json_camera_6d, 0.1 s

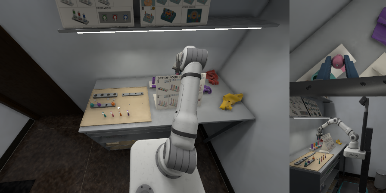R 334 -234 968, 21 33 92, 85 40 -34, 28. Base. Camera 759, 0 -63 -77
{"arm": {"position": [0.334, -0.234, 0.968], "rotation": [0.484, -0.853, 0.197, 0.850, 0.405, -0.336], "gripper": 0.028}, "base": [0.000, 0.000, 0.000]}

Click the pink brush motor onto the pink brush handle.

{"arm": {"position": [0.334, -0.232, 0.970], "rotation": [0.484, -0.853, 0.197, 0.850, 0.405, -0.336], "gripper": 0.000}, "base": [0.000, 0.000, 0.000]}
